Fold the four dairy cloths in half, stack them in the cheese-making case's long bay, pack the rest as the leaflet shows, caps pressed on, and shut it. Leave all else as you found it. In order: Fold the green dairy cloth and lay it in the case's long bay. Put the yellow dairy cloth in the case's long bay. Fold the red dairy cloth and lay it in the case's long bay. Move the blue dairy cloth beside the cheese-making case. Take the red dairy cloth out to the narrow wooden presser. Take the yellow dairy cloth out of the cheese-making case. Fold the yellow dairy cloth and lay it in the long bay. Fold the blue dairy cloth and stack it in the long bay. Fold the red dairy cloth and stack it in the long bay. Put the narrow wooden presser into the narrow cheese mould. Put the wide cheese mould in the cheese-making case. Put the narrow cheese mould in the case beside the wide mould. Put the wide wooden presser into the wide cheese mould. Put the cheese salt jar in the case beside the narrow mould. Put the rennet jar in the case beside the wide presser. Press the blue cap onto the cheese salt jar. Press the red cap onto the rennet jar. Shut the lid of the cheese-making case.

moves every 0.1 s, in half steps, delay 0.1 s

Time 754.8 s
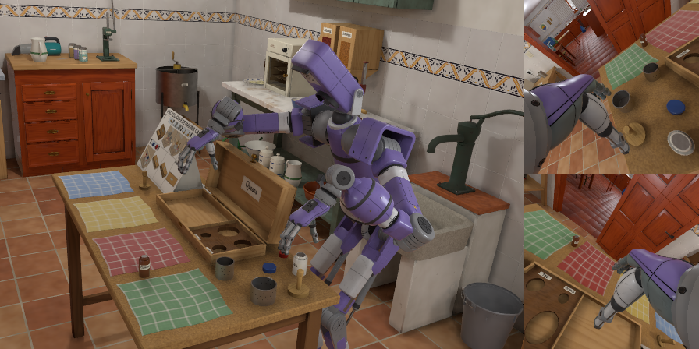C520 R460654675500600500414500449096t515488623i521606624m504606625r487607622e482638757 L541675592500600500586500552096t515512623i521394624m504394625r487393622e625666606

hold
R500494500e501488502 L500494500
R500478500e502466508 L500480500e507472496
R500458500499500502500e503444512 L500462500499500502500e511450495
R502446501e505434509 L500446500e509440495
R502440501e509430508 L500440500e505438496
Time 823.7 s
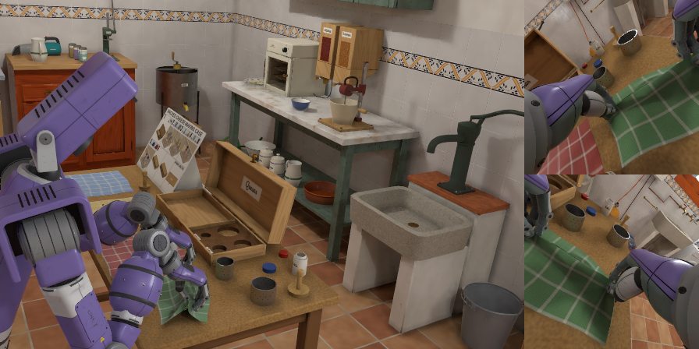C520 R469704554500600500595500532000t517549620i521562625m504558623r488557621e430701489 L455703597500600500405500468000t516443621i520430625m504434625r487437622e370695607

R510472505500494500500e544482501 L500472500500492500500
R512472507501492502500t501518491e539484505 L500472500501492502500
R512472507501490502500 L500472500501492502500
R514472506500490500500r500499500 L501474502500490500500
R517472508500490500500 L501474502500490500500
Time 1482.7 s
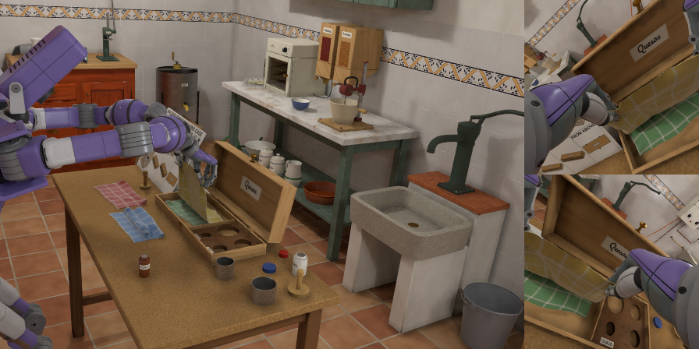C520 R462672686500600500587500549000t515543625i522550626m503546624r487547622e422610602 L438672728500600500413500450000t515459624i521451625m506453626r487453622e345634738

R481522487 L480522487
R481522487 L480522489
R480524487 L480524489
R480524489 L480522489
R481524487 L480524487
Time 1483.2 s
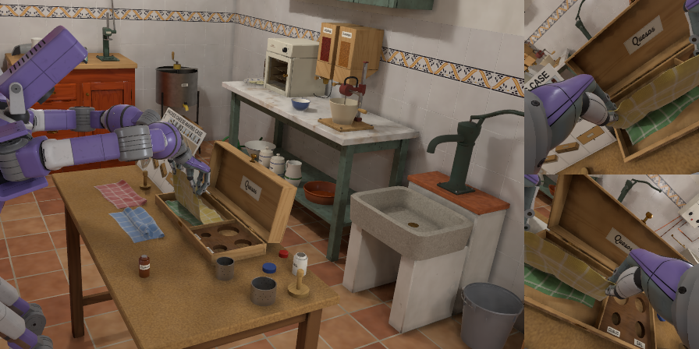C520 R456678683500600500587500549000t515543625i522550626m503546624r487547622e422611598 L433678725500600500413500450000t515459624i521451625m506453626r487453622e341638740

R481524487 L480524487
R482522489 L482524489
R483520491 L483522491
R485518490 L485518492
R489512493e500500494 L488512493
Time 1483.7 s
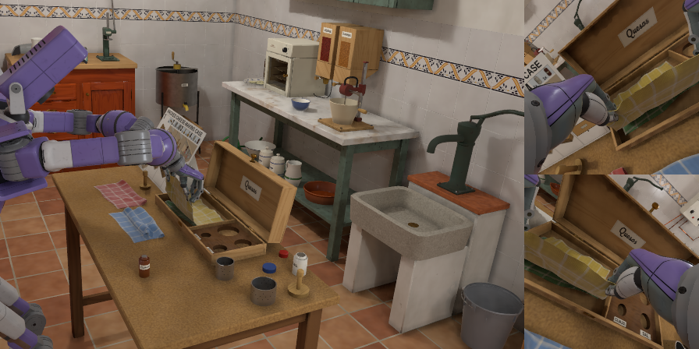C520 R452684680500600500587500549000t515543625i522550626m503546624r487547622e423613595 L428684722500600500413500450000t515459624i521451625m506453626r487453622e338642742

R493508496e499496498 L493508496
R496504499 L498504499
hold
hold
hold
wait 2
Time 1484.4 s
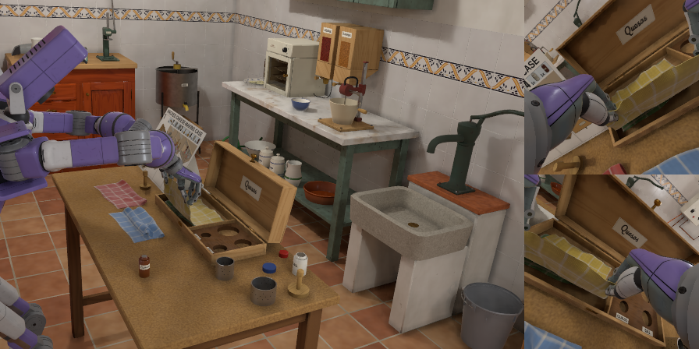C520 R450685679500600500587500549000t515543625i522550626m503546624r487547622e423613595 L427685721500600500413500450000t515459624i521451625m506453626r487453622e337643742

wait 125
R505502503 L503502503
R510504505 L508504506
R517506509 L515508510e509494495
R522508512 L521508515
R523510514 L524510516
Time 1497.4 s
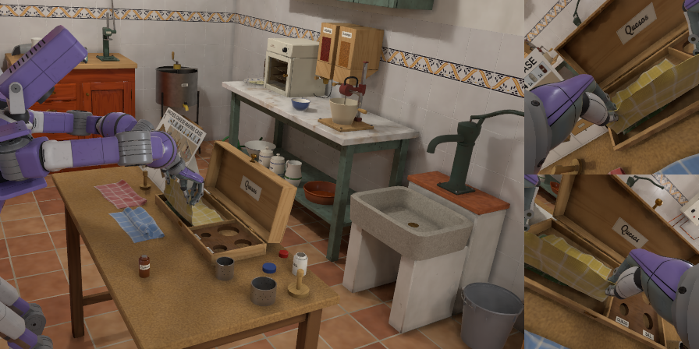C520 R453686680500600500587500549000t515543625i522550626m503546624r487547622e423614596 L429686722500600500413500450000t515459624i521451625m506453626r487453622e338643742

R523512514 L523514514
R523512514 L523512514
R523514514 L523512514
R523516514 L522516517500500500500
R523516514 L521516515
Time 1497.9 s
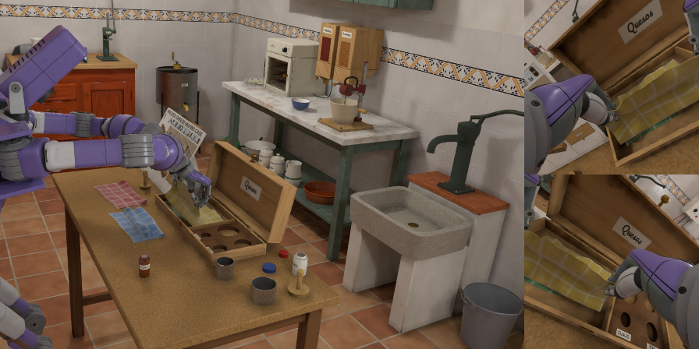C520 R459690684500600500587500549000t515543625i522550626m503546624r487547622e423617601 L435690726500600500413500450000t515459624i522451625m506453626r487453622e341643739

R520516513 L521516515
R520516513 L520518513
R522518512 L520520513
R520520513 L520520513
R520520511e497514518 L519520513
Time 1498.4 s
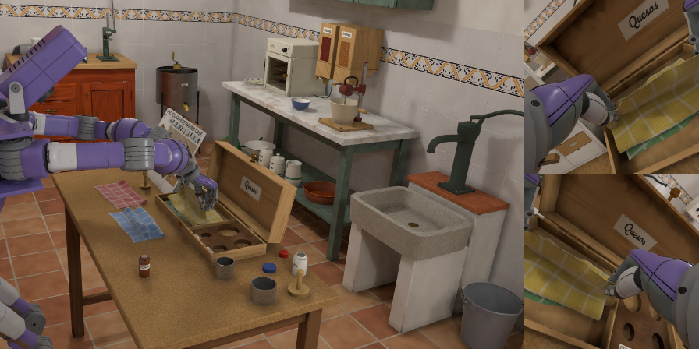C520 R465694688500600500587500549000t515543625i522550626m503546624r487547622e423622606 L441694730500600500413499451000t515459624i522451625m506453626r487453622e345645736

R518522511e496512520 L519522513
R518524511e495518518 L518524511
R517522509e495518518 L517522509
R517524508e495518518 L515524508
R515524508 L513524509
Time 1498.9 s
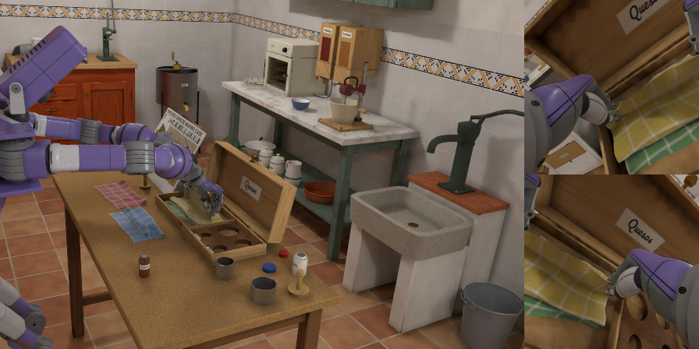C520 R469700691500600500587500549000t515543625i522550626m503546624r487547622e422626612 L446700732500600500413499451000t515459624i522451625m506453626r487453622e349647732

R513524509 L511522509
R510520505 L511520507
R507514504 L508516506
R505510503 L505510503
hold
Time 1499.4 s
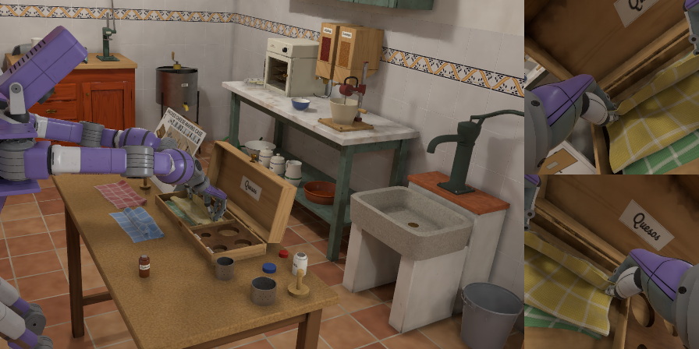C520 R472705692500600500587500549000t515543625i522550626m503546624r487547622e420631616 L448705734500600500413500451000t515459624i522451625m506453626r487453622e352649728

hold
hold
R502500499
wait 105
L500502500
R499502498 L499504498
R497504497 L497506497
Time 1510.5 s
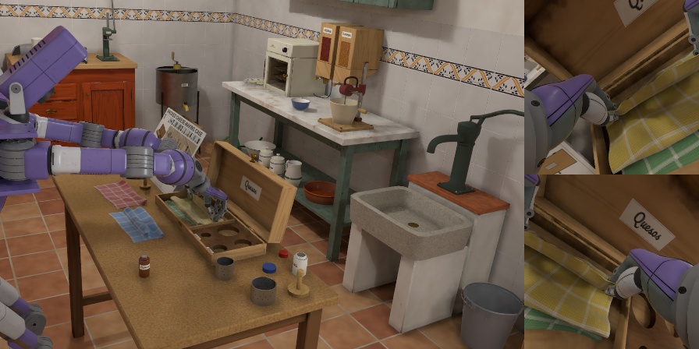C520 R472706692500600500587500549000t515543625i522550626m503546625r487547622e420632616 L449706734500600500413500451000t515459624i522451625m506453626r487453622e352649728

R496506495 L495506497
R497506497 L498504499
L498504499
R499504498
hold
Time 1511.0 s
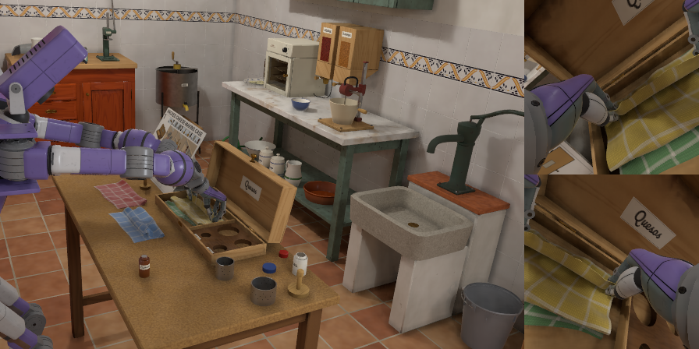C520 R472706692500600500587500549000t515543624i522550626m503546625r487547622e420632616 L448707733500600500413500451000t515459624i522451625m506453626r487453622e352650728

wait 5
Rt503524488i498485493m502498497r500504500 Lt503476489i498512495m499505496r500496500
Rt501504497i499501499m501509501r499508501 Lt501496497i500498499m498492500r499486501
Rt501486500i500511500m500515501r499517500 Lt500511499i500487500m499485500r500484500
Rt501483501i502513500m500517501r500514500 Lt500515500i500485500m499482500r501489500
Rt501481501i501514499m501517501r501508499 Lt500517501i499485499m499485499r501492499
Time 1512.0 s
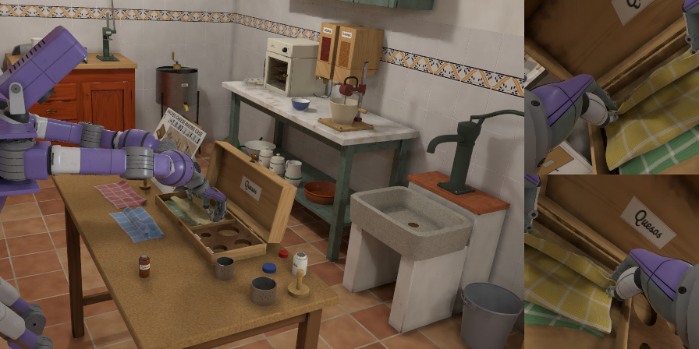C520 R472707692500600500587500549000t515543623i520556626m503551624r487555622e420632616 L448707733500600500413500450000t515459623i522446626m505447625r487442623e352650728

Rt500492500i501508499r501505500 Lt500508501i500493500m499493500
Rt500499500i501502500m501503501 Lt500501500i500499500m500499500
Rm500499500
Ri500498500m500498500
hold
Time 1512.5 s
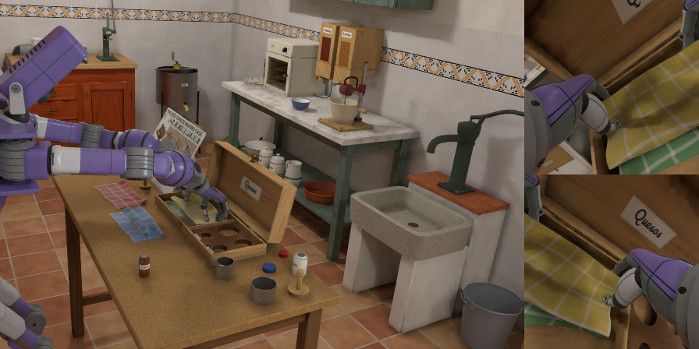C520 R472707692500600500587500549025t515527624i522567626m504567625r488566622e420632615 L448707734500600500413500450024t515473624i521434625m504434625r488434622e351650728

hold
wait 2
R500494500 L500494500
R500486500 L502486501
R502476499 L501476502e502482506
R500468500 L500470500
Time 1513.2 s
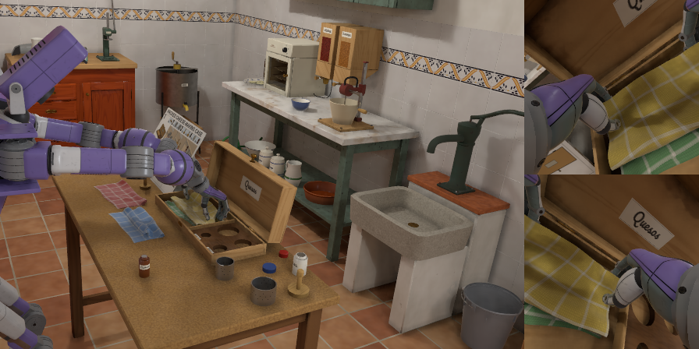C520 R472705692500600500587500549023t515528624i521566625m504566625r488566622e420631615 L448705734500600500413500450023t515472624i521434625m504434625r488434622e352650729

R498464501 L498464499
R496466499 L497464497
R495464497 L495462497
R494464495 L493466498
R492466494e502472487 L490466495
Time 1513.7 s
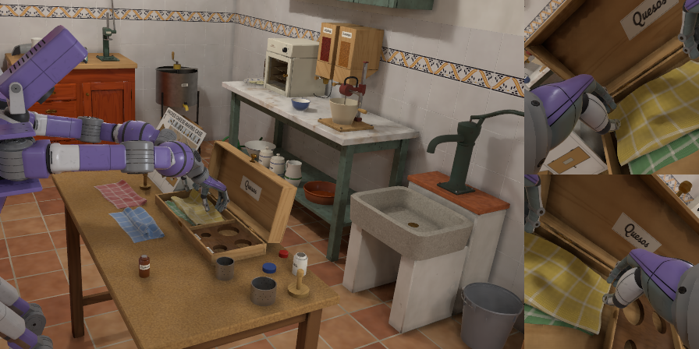C520 R471696691500600500587500549023t515528624i521566625m504566625r488566622e421626613 L447696733500600500413500450023t515472624i521434625m504434625r488434622e351645731

R485470492e503474482 L487470491
R482474489e502472479 L482474489
R477478486 L478478488
R475480487 L477478486
R474482483 L473482485
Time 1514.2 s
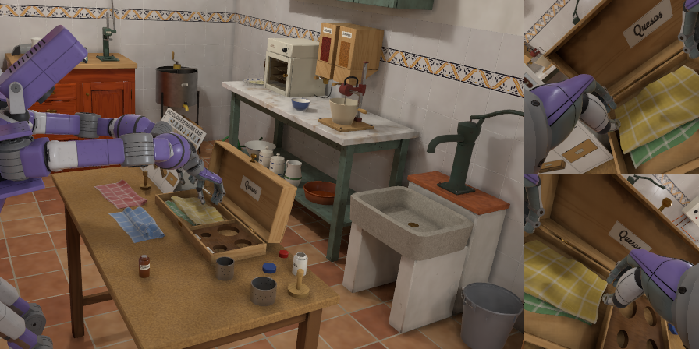C520 R466688689500600500587500549023t515528624i521566625m504566625r488566622e422619608 L443688731500600500413500450023t515472624i521434625m504434625r488434622e348642735

R472482483 L472482483
R472484483 L472484483
R475486485 L475486485
R480488487 L479488485
R485490490 L485492490e492490509
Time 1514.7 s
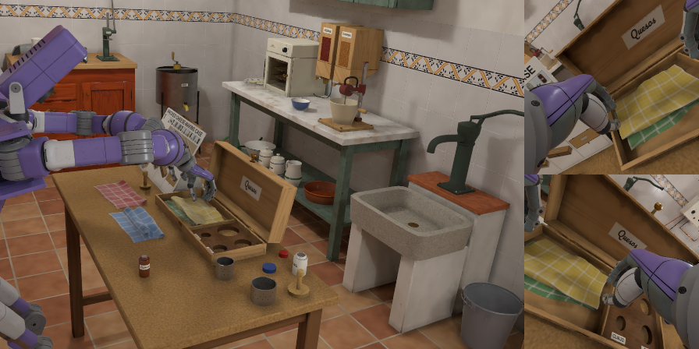C520 R459684684500600500587500549023t515528624i521566625m504566625r488566622e423615601 L436684726500600500413500450023t515472624i521434625m504434625r488434622e343641739

R490494495 L490494495
R495498497
hold
L500502500
hold
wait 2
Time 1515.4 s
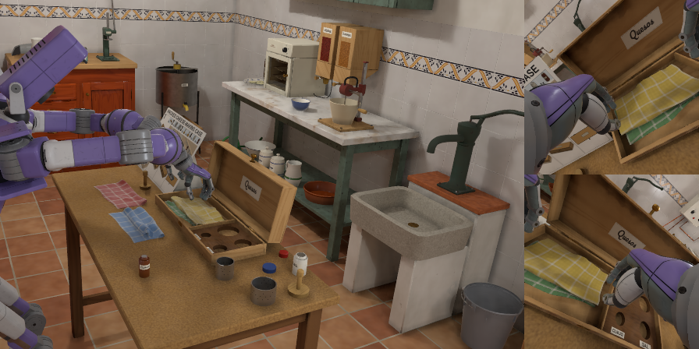C520 R458683683500600500587500549023t515528624i521566625m504566625r488566622e423614599 L434683725500600500413500450023t515472624i521434625m504434625r488434622e341640740

R488504495t500494500i500506500m500506500r500506500 L489502493t500506500i500494500m500494500r500494500
R476506490t500492500i500508500m500508500r500508500 L479506485t500509500i500491500m500491500r500491500
R461510482e500492479 L466510477500498500500
R452514479r500504500e500492479 L456514471
R447516476e501496475 L450516467500498500500
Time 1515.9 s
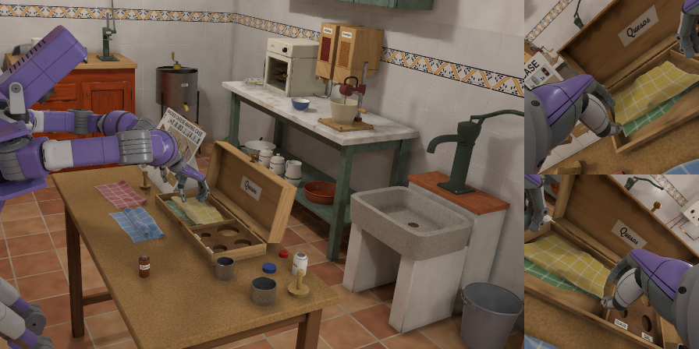C520 R452685681500600500587500549038t515520624i521573625m504573625r488573622e423613597 L428685721500600500414500450039t515480624i521426625m504426625r488426622e339641741

R444518473e501504477 L448518465500498500500
R442518473e501500481 L447518463
R445518475501502502500 L450518465501498502500
R447524476 L451526469499496502500
R451532477 L456532471
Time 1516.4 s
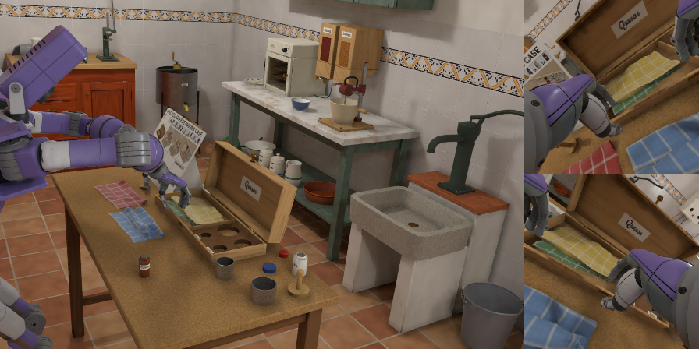C520 R437689674500600501587500549039t515520624i521574625m504574625r488574622e423613591 L415689712500600500415500448041t515481624i521425625m504425625r488425622e332645744

R463540482 L464540477
R473550485 L472548483
R478558488e502530508 L479556485e489522497
R480560489e503530510 L482560489e490524495
R485556492 L487556491e492524494
